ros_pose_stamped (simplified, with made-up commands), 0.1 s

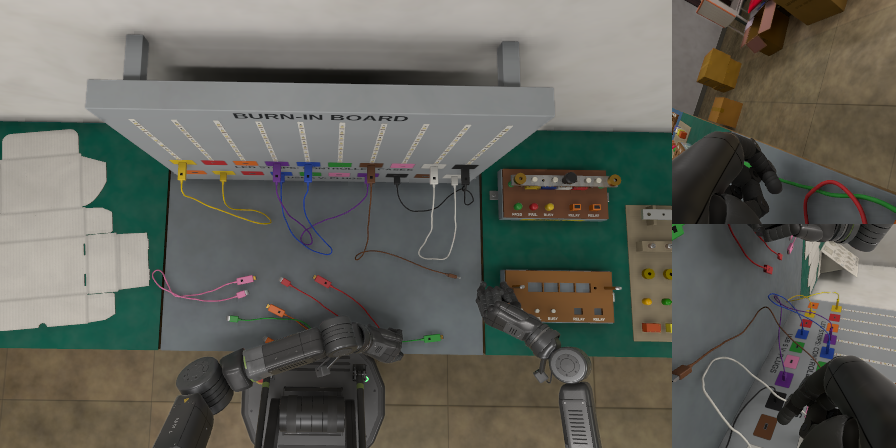R 408 -424 163, 81 0 -59, 0 100 0, 16, tips 15 25 124, 15 69 125, 6 43 74, -10 40 66, -21 39 59. L 283 -193 26, 28 -20 -94, 57 82 0, 16, tips 17 -25 106, 17 -70 108, 7 -43 75, -10 -40 66, -21 -39 59. Base. Camera 402 -62 1275, 13 -1 -99, 1 -100 1
right_pose: {position: {x: 0.4083, y: -0.4242, z: 0.1630}, orientation: {x: 0.000, y: 0.891, z: 0.000, w: 0.454}}
right_gripper: {position: 0.0162}
right_thumb: {thumb_x: 0.0152, thumb_y: 0.0251, thumb_z: 0.1243}
right_index: {index_x: 0.0151, index_y: 0.0691, index_z: 0.1253}
right_middle: {middle_x: 0.0062, middle_y: 0.0435, middle_z: 0.0742}
right_ring: {ring_x: -0.0100, ring_y: 0.0400, ring_z: 0.0657}
right_little: {little_x: -0.0212, little_y: 0.0395, little_z: 0.0591}
left_pose: {position: {x: 0.2834, y: -0.1930, z: 0.0261}, orientation: {x: 0.296, y: 0.939, z: -0.054, w: 0.167}}
left_gripper: {position: 0.0161}
left_thumb: {thumb_x: 0.0174, thumb_y: -0.0252, thumb_z: 0.1065}
left_index: {index_x: 0.0172, index_y: -0.0695, index_z: 0.1076}
left_middle: {middle_x: 0.0065, middle_y: -0.0431, middle_z: 0.0746}
left_ring: {ring_x: -0.0097, ring_y: -0.0400, ring_z: 0.0659}
left_little: {little_x: -0.0210, little_y: -0.0392, little_z: 0.0594}
base: {forward: 0.0000, left: 0.0000, turn_left: 0.000}

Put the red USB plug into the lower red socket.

right_thumb: {thumb_x: 0.0151, thumb_y: 0.0247, thumb_z: 0.1243}
right_index: {index_x: 0.0146, index_y: 0.0694, index_z: 0.1250}
right_middle: {middle_x: 0.0060, middle_y: 0.0434, middle_z: 0.0738}
right_ring: {ring_x: -0.0101, ring_y: 0.0400, ring_z: 0.0656}
right_little: {little_x: -0.0215, little_y: 0.0395, little_z: 0.0584}
left_pose: {position: {x: 0.2901, y: -0.1827, z: 0.0403}, orientation: {x: 0.288, y: 0.942, z: -0.052, w: 0.167}}
left_gripper: {position: 0.0159}
left_thumb: {thumb_x: 0.0174, thumb_y: -0.0252, thumb_z: 0.1066}
left_index: {index_x: 0.0168, index_y: -0.0699, index_z: 0.1076}
left_middle: {middle_x: 0.0066, middle_y: -0.0431, middle_z: 0.0747}
left_little: {little_x: -0.0207, little_y: -0.0393, little_z: 0.0598}
